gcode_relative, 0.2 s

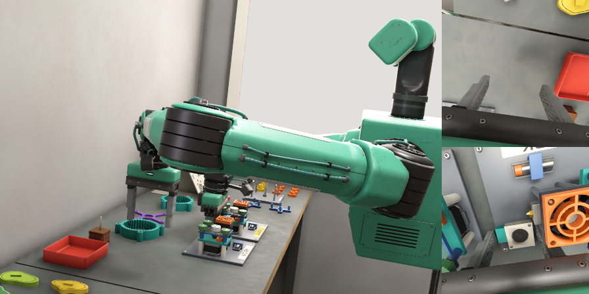R 506 -138 19, 0 -1 -100, 0 100 -1, 63. L 578 162 129, 0 0 -100, 100 0 0, 80. Base. Camera 155 1282 493, 24 -96 -15, -96 -25 10

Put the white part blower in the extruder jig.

T1 G91 G1 X0.0 Y0.0 Z0.0 A0.0 B0.0 C0.0 S68.0
